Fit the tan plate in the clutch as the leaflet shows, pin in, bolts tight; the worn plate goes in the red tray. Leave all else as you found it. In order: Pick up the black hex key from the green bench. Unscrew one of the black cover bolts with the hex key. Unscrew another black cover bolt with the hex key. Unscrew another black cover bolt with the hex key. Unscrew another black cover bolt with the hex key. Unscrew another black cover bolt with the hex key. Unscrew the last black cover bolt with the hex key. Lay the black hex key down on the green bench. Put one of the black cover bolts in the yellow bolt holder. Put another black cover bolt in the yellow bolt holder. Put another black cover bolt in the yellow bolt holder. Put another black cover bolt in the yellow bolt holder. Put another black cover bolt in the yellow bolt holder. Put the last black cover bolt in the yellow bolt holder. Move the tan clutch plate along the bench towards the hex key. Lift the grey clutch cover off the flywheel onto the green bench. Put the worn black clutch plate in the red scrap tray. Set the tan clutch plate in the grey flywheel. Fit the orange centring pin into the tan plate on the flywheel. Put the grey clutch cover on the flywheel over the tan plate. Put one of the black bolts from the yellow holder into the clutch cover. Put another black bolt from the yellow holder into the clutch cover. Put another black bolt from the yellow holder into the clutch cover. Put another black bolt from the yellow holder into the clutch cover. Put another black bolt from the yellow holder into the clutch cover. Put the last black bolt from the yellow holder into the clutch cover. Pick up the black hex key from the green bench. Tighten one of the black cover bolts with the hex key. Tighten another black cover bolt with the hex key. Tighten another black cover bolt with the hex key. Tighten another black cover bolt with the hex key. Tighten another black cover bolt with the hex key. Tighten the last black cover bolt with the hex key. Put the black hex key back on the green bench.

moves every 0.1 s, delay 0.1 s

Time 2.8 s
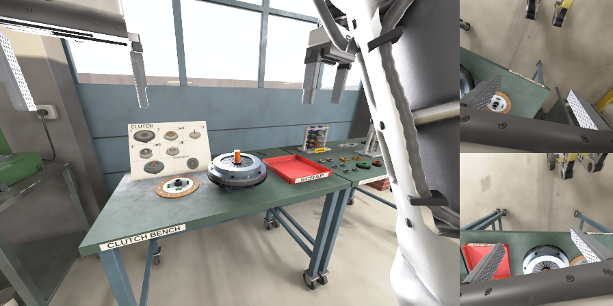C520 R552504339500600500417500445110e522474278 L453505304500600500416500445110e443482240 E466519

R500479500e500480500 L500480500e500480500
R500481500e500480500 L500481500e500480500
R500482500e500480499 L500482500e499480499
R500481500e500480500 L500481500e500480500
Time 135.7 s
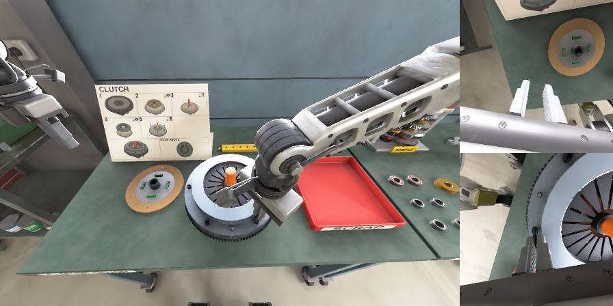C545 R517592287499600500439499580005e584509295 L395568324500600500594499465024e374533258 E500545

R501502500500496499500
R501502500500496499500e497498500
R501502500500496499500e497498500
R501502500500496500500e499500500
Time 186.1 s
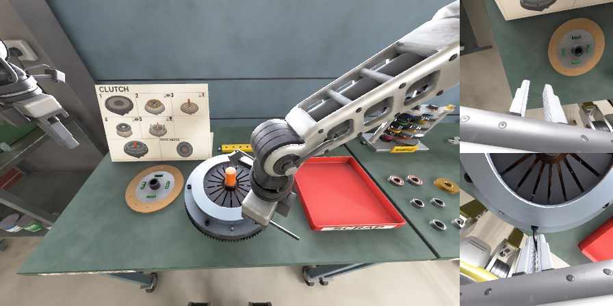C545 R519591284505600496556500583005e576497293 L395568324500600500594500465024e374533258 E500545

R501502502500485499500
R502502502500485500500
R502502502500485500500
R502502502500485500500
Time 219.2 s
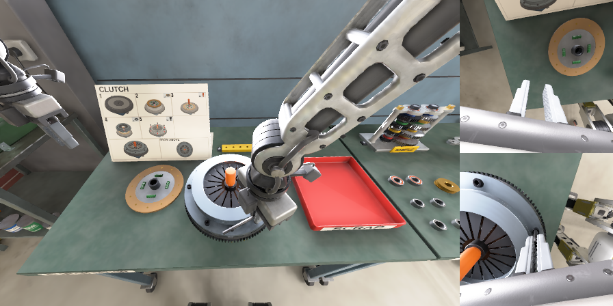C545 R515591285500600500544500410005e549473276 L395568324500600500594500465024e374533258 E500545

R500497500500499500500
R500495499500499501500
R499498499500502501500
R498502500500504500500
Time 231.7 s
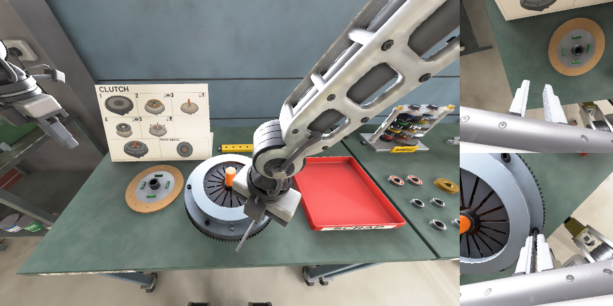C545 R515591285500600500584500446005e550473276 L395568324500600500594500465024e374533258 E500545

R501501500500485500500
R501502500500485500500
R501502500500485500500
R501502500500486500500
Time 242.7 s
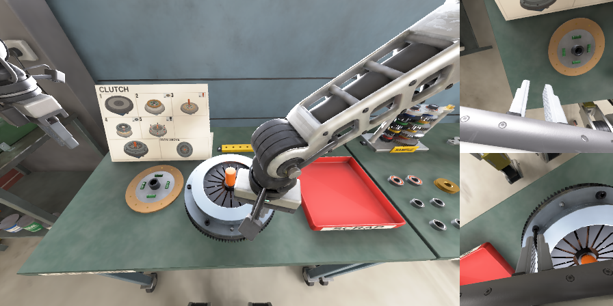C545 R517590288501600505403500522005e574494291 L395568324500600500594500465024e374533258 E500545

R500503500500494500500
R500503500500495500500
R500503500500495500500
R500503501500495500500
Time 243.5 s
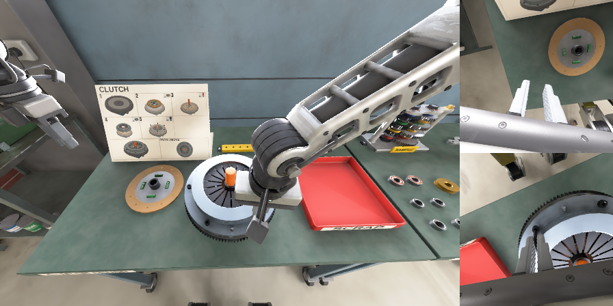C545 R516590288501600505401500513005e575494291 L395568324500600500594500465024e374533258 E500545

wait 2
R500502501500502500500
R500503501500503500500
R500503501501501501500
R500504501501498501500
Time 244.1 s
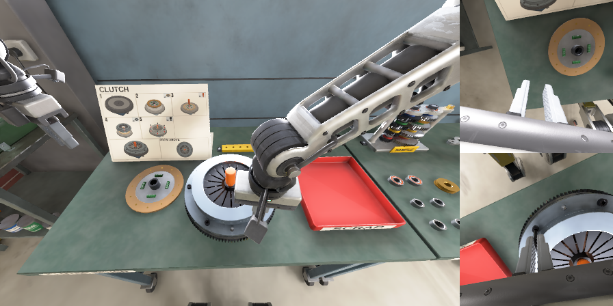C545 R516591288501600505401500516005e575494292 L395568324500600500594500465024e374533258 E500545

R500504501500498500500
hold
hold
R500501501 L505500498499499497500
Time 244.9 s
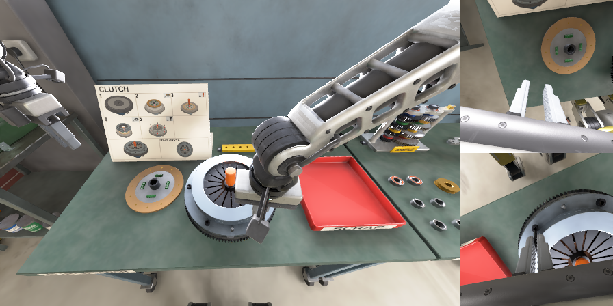C545 R517588288501600505401500514005e577493290 L400567321511599496594489467024e374534257 E500545

R500470500500501500500 L530496489494495482500
R500474500500509500500e506485487 L533495488494495481500
R500481500500519500500 L534494488495495480500
R497481502500532500500 L533494488495495479500
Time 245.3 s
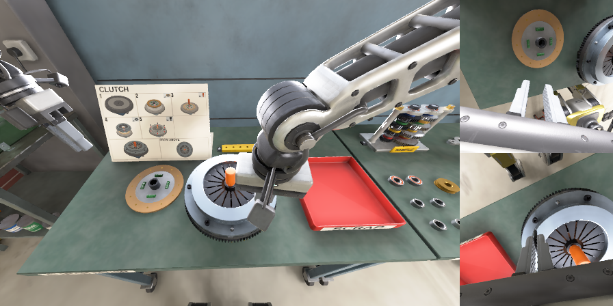C545 R517577288501600505403500523005e579487285 L414565316538592490589461476024e373535255 E500545

R493477505500543500500e491482488 L533494489495495479500
R487478509500548500500e483481489 L533494489496495479500
R482483513500550500500e477484492 L532493489496495479500
R477487516499551501500e472487496 L532493489497495479500
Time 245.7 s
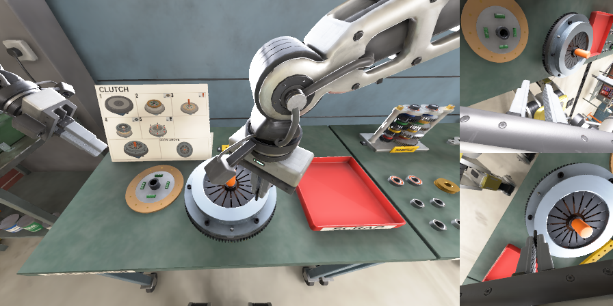C545 R512567291504600503437500577005e573480280 L428563311565575488574434486024e372535249 E500545

R474490518500551501500e469489497 L532493490497495479500
R472491519500551501500e467490497 L531492489497495479500
R472491519501551501500e467492495 L531492489498495479500
R472491520501551501500e467493494 L531492490499494480500
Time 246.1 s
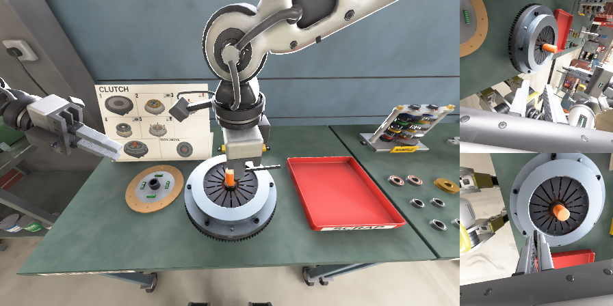C545 R501563299503600499510500600005e559475279 L443559306586550491550413495024e370535243 E500545

R472491519501551501500 L530492490499494479500
R472491520501551501500 L529492490499495479500
R473491520501550501500 L529492491499495480500
R474491519502548501500e475506501 L528492492500496482500
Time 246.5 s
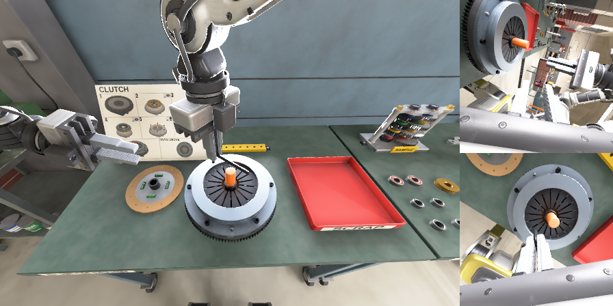C545 R489559308501600498577500564005e544474277 L456556302598521498521402499024e370535239 E500545

R475492517502545500500e484513510 L526493493500497485500
R481494513501535500500e489513511 L523496495500498490500
R488496509500524500500e493509508 L520498498500498494500
R494498504500513500500e497505504 L515498499
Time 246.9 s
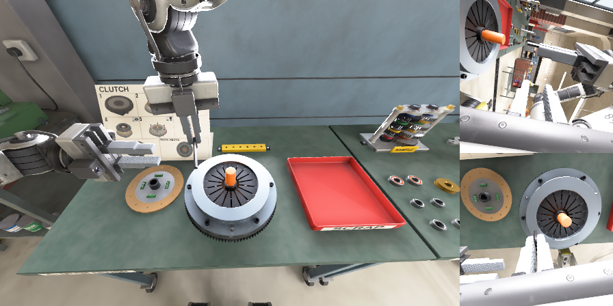C545 R479555314500600500599500510005e539479280 L467553299600502502502400500024e370537242 E500545

R498500501 L510499499500500499500
L505500500
hold
hold
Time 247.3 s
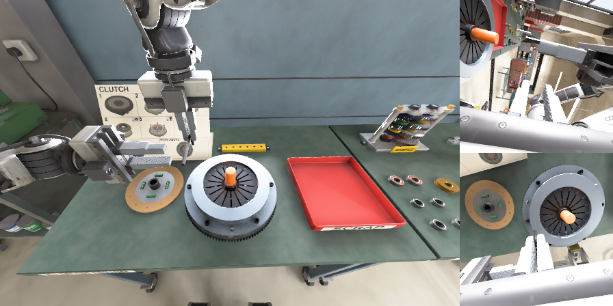C545 R478555315500600500600500503005e538480281 L471553299600500503500400500024e371539243 E500545

hold
L509500500
R500499500501500500500 L517500500
L520500500
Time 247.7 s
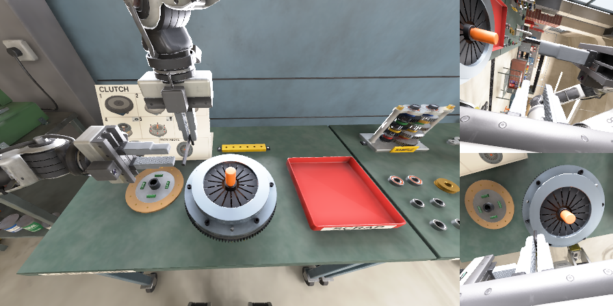C545 R478555315500600500600500503005e538479281 L474553299600500503500400500024e371540245 E500545

L518500500
L511500501
hold
hold
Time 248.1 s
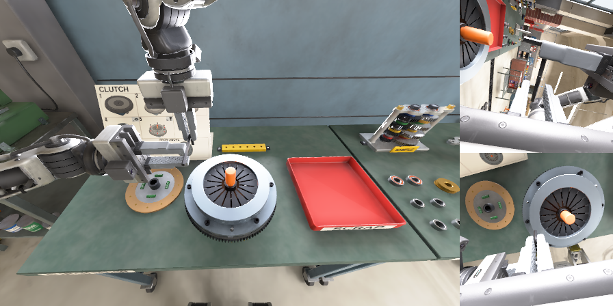C545 R478555315500600501600500503005e538479280 L480553299600500502500400500024e372543249 E500545

hold
L500500500500500500476
hold
hold
hold
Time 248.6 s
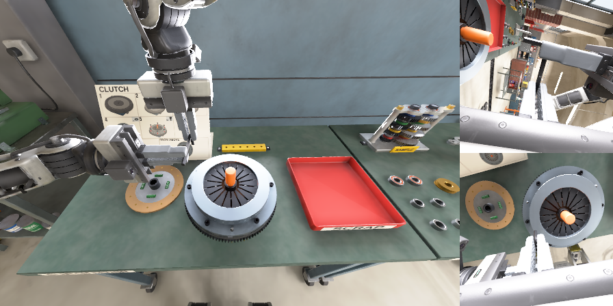C545 R478555315500600501600500503005e538479281 L479553299600500502500400500006e372543249 E500545

hold
hold
R500500500500500500518
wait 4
R500500501
hold
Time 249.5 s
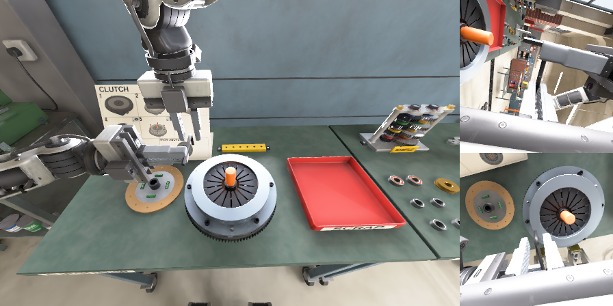C545 R478555315500600501600500503023e538479281 L479553299600500502500400500006e372543249 E500545

hold
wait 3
R500501499 L499500500
hold
R500500500
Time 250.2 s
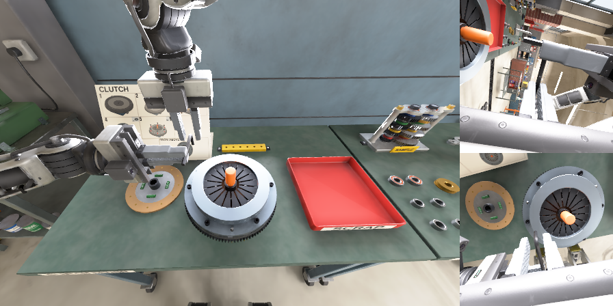C545 R478555315500600501600500503023e538479281 L479553299600500502500400500006e372543249 E500545

hold
hold
R500500500499500501477
hold
R500500500500500500500
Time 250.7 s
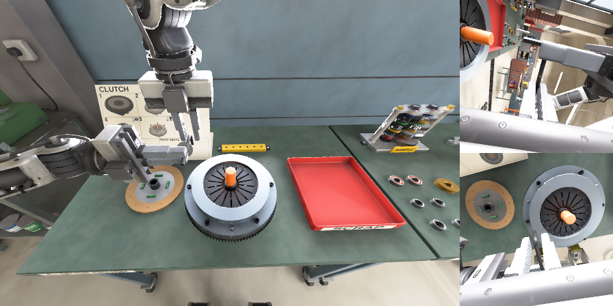C545 R478555315499600500600501503005e539480281 L479553299600500503500400500006e372543249 E500545

hold
L500500500
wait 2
L500500500500500500518
hold
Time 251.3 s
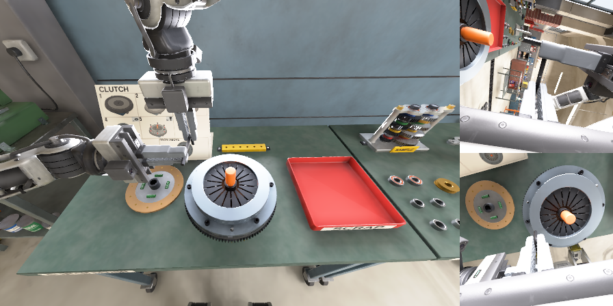C545 R478555315500600500600500503005e538480281 L479553299600500503500400500006e372543249 E500545

hold
hold
L495500500
L486500500
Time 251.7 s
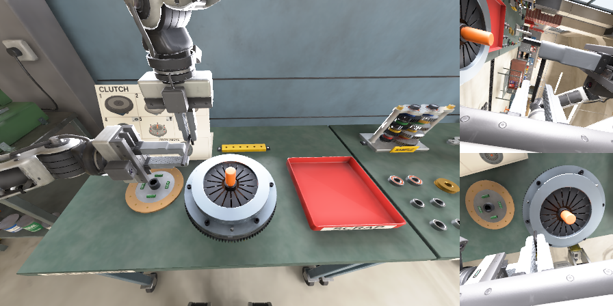C545 R478555315500600500600500503005e538479281 L479553299600500503500400500024e372543249 E500545

L475500499
L465500499
L464500499
L472500499
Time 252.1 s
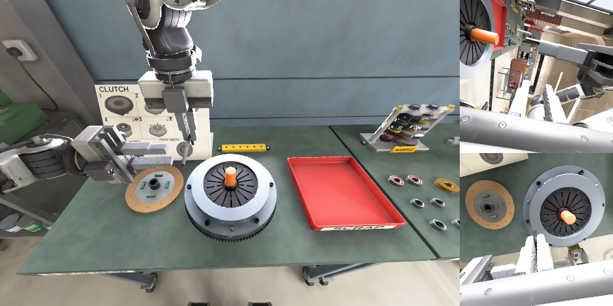C545 R478555315500600500600500503005e538479281 L467553299600500503500400500024e370536240 E500545

L483500499500500500500
L493500500
hold
hold
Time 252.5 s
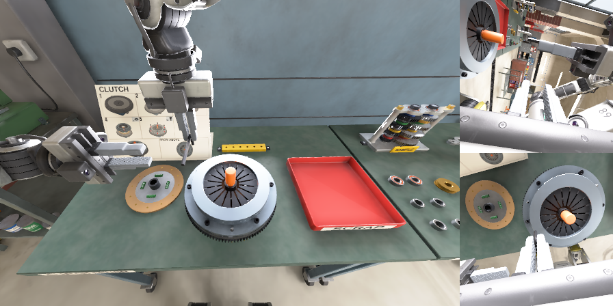C545 R478555315500600500600500503005e538479281 L460553299600500503500400500024e370534238 E500545

hold
L491503503500502507500
L478507509500504516500
L459511522501507527500
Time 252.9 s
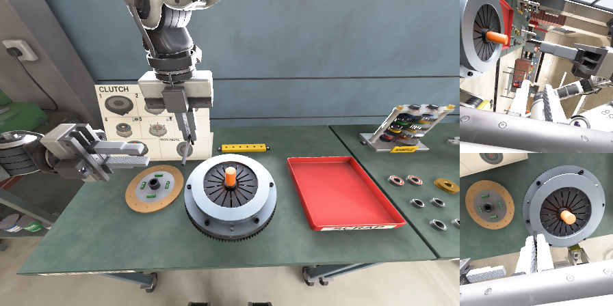C545 R478555315500600500600500503005e538479281 L456554301599511500511401499024e370534238 E500545

R501500499500499500500 L443515531501509536500
R508503494500495500500 L438518526503510543500e504504528
R517507487500489500500 L439519516505511547500
R529511478500482500500 L437517515507511548500
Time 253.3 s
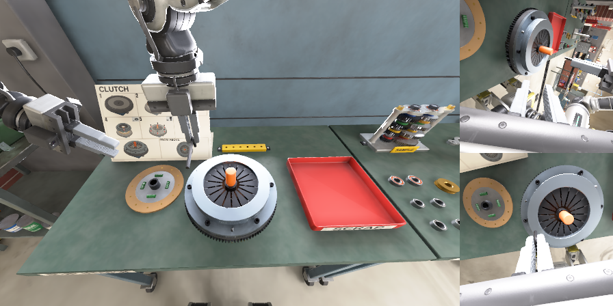C545 R482557312500600500599500511005e542478280 L430562311574566489565425489024e372536248 E500545

R537514473499477500500 L434516519509511547500
R540516470499474500500 L436513522510511544500
R542517468499473500500 L442509521510510538500
R542517467500473500500 L456506516509508529500
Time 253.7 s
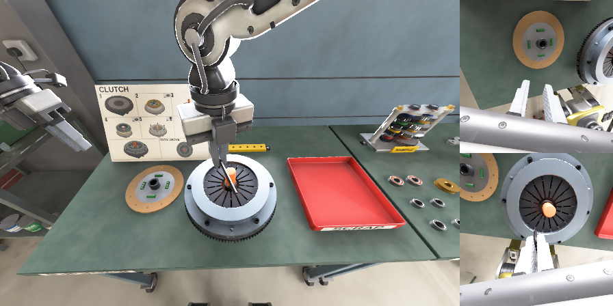C545 R499564299499600500588501547005e560475279 L403567320518598495594481470024e374535257 E500545

R542517468500473500500 L471504511506505520500
R539519471499473499500e532503494 L486502506503503510500
R533522476499475499500 L496501502501502503500
R520525485499480499500
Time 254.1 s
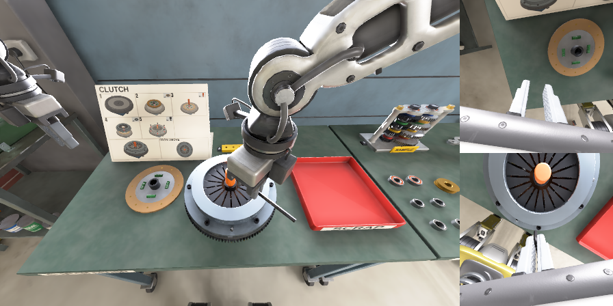C545 R515572287500600500562500578005e574476276 L395568324500600500594500465024e374534258 E500545

R508528494500485500500
R502528499500487500500
R501527500500488500500
R501524501500490500500 L500500500
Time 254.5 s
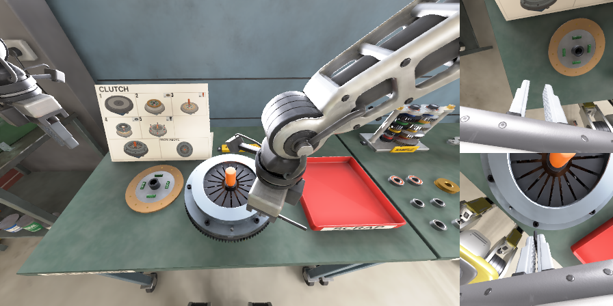C545 R518585285500600500544500590005e571481283 L395568323500600500594500465024e374534258 E500545

R500520501500492500500
R500511500
R500503500500499500500
R500500500
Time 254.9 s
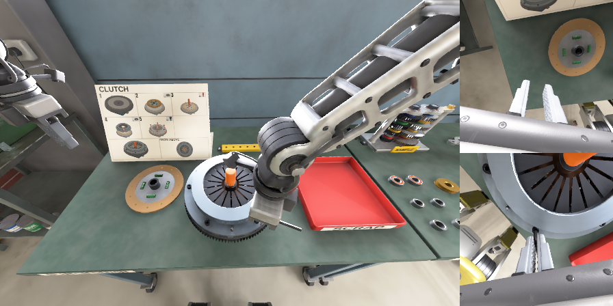C545 R518590285500600500537501593005e569484286 L395568324500600500594500465024e374534258 E500545

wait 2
R500501500
R500502500500499500500
R500502501500494500500
R500502501500488500500e499501501
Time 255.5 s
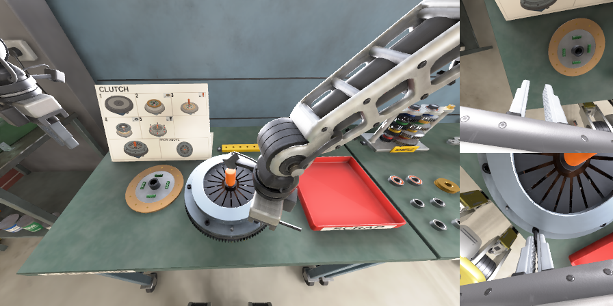C545 R518591285500600499535501594005e569485286 L395568324500600500594500465024e374534258 E500545

R500502501501485500500
R500502501501485500500
R500502502500485500500
R500502502500485500500
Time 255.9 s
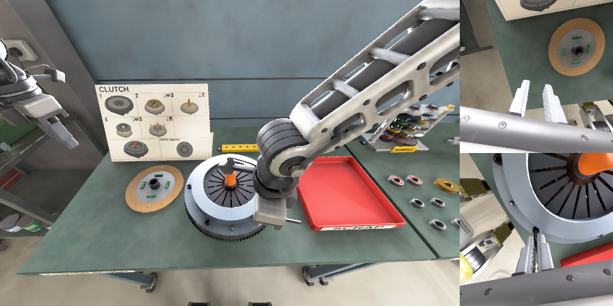C545 R518591286500600500515500599005e569485287 L395568324500600500594500465024e374534258 E500545

R500502502500485500500
R500502501500486500500
R500502501500489500500
R500502501500493500500
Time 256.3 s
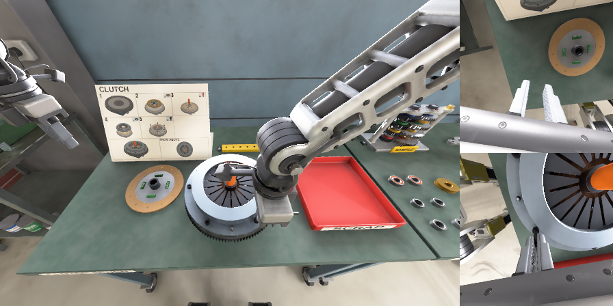C545 R518591286500600500494500600005e571487288 L395568324500600500594500465024e374534258 E500545

R500502501500495500500
R500502501500495500500
R500502501500495500500
R500502501500495500500
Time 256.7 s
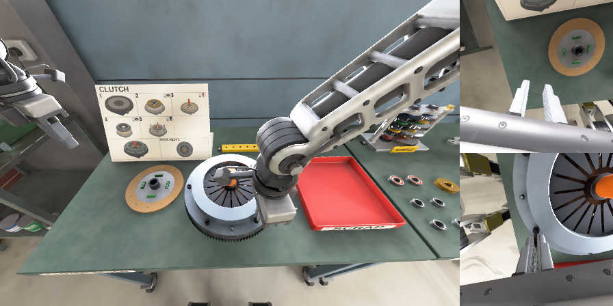C545 R518591286500600500485500599005e571488288 L395568324500600500594500465024e374534258 E500545

R500502501500495500500
R500502501500495500500
R500502501501495500500
R500502501501495500500
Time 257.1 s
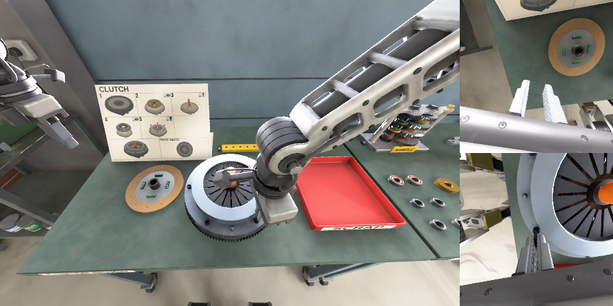C545 R518591286500600499478501598005e572488288 L395568324500600500594500465024e374534258 E500545

R500500500500501500500
hold
hold
hold
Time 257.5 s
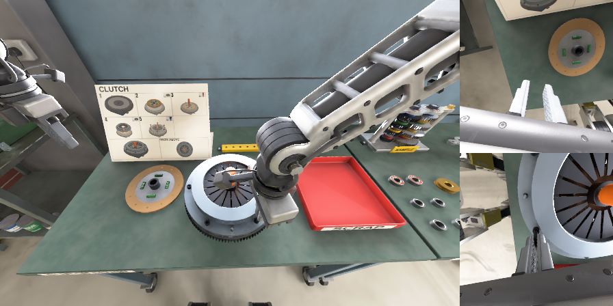C545 R518590286500600500478500598005e572488288 L395568324500600500594500465024e374534258 E500545

hold
R500502501500502500500
R500503501500503500500
R500504501500501500500
R500504501500498500500
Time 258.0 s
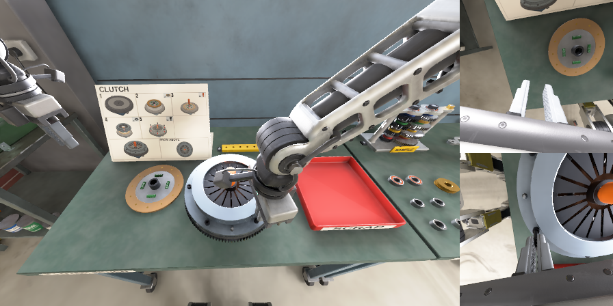C545 R518591286500600500480500598005e572488289 L395568324500600500594500465024e374534258 E500545

hold
hold
R501500501
R501496501
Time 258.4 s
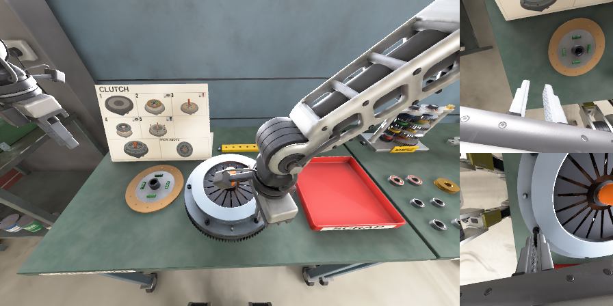C545 R518591286500600500478500598005e572488289 L395568324500600500594500465024e374534258 E500545

R501497500500502500500
R500500500500504500500
hold
R500501500
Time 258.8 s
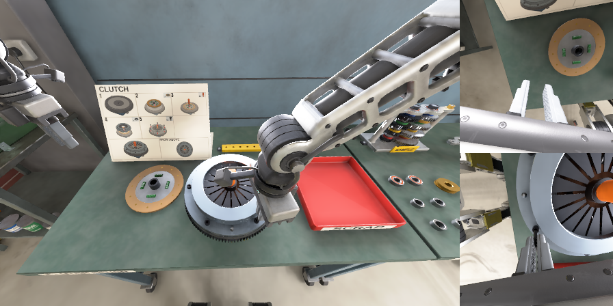C545 R518590286500600500481500598005e573488288 L395568324500600500594500465024e374534258 E500545

hold
hold
R500501500
R500502500501499500500
R500502501501494500500
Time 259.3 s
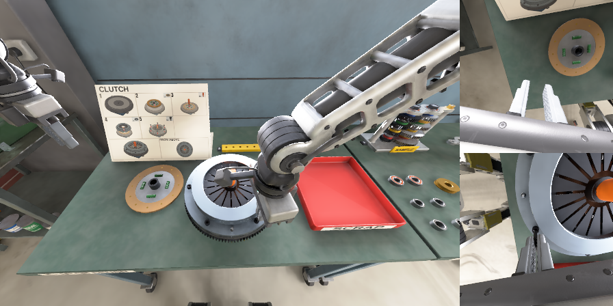C545 R518590286500600500482500598005e572488288 L395568324500600500594500465024e374534258 E500545

R500501501500488500500
R500501501500486500500
R500501501500485500500
R499501501500485500500
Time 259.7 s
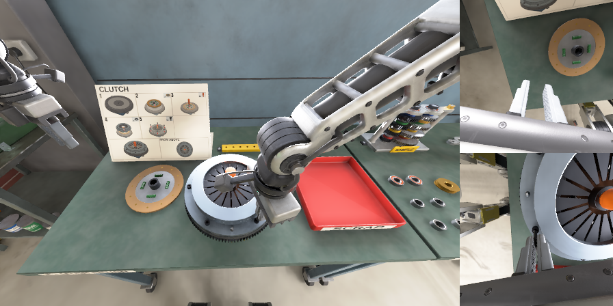C545 R518591287500600501465500594005e573489289 L395568324500600500594500465024e374534258 E500545

R499501501500485500500e499501501
R499501501500485500500
R499502501500485500500
R500502501500485500500
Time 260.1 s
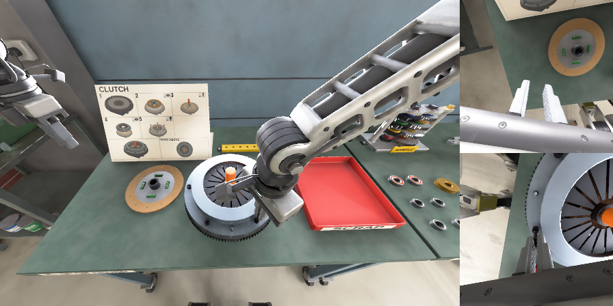C545 R518591287501600501445500584005e573490289 L395568324500600500594500465024e374534258 E500545

R499502501500485500500
R499502501500485500500
R499502501500485500500
R499502501499485501500
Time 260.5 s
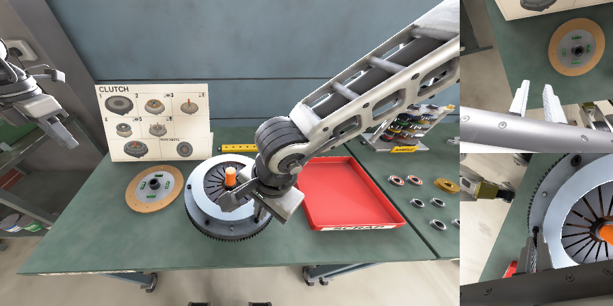C545 R518591287501600501430500571005e574491290 L395568324500600500594500465024e374534258 E500545

R499502501499485501500
R499502501500485500500
R498502501500485500500e498501501
R498502501500485500500
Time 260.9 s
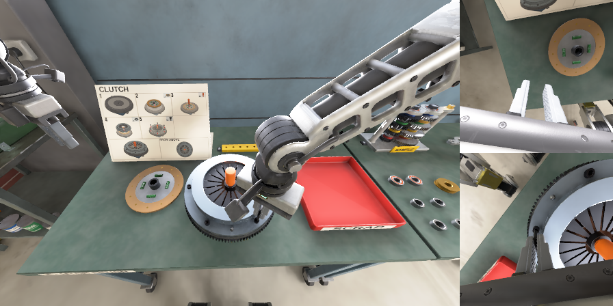C545 R517591287501600501414500551005e575493291 L395568324500600500594500465024e374535258 E500545

R499502501500485501500
R499502501500485501500
R499502501500485500500
R498502501500485500500
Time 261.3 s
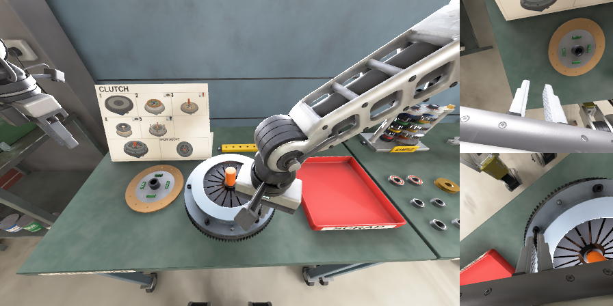C545 R517590288500600500405500531005e576494291 L395568324500600500594500465024e374534258 E500545

R498502501500485501500
R499502500500485501500
R499502500500485500500
R499502500500485500500e497500501
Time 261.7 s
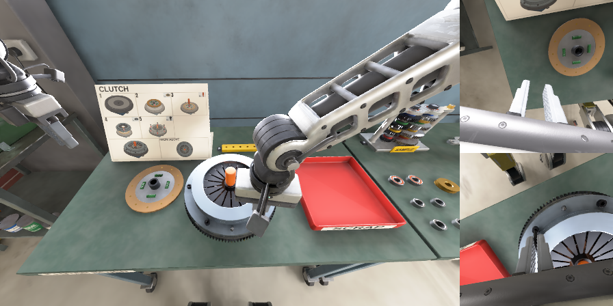C545 R516590288500600501400500509005e576496292 L395568324500600500594500465024e374534258 E500545

R499502500500487500500
R499503500500495500500
R500504500500503500500
R500504500500504501500
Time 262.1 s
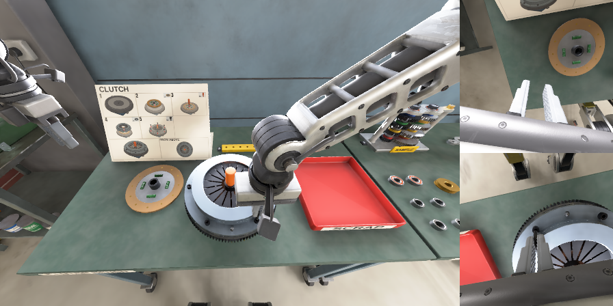C545 R516591288500600501400500497005e576495292 L395568324500600500594500465024e374534258 E500545

hold
R500504500500501500500
hold
hold
